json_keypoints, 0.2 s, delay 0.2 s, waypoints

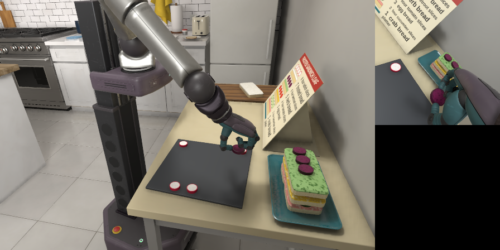R 539 -203 109, -1 0 -100, 86 52 -1, 19, tips 16 23 106, 17 70 108, 6 43 73, -10 40 64, -21 39 58. Base. Camera 683 -800 522, -40 78 -47, 90 44 -4
{"arm": {"points": [539.9, -203.3, 228.8, 522.4, -213.3, 108.9, 555.9, -193.1, 108.7], "thumb": [16.2, 22.6, 106.5], "index": [16.8, 70.2, 107.7], "middle": [5.9, 43.3, 73.1], "ring": [-10.1, 40.3, 64.5], "little": [-21.0, 39.3, 58.4]}, "base": [0.0, 0.0, 0.000]}

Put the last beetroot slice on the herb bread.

{"arm": {"points": [604.3, -213.8, 241.9, 586.7, -221.9, 122.0, 621.5, -206.7, 121.9], "thumb": [16.0, 22.5, 106.1], "index": [16.8, 69.2, 107.0], "middle": [5.9, 43.3, 73.2], "ring": [-10.3, 40.1, 63.8], "little": [-20.6, 39.3, 58.6]}, "base": [-0.3, -0.6, 0.000]}
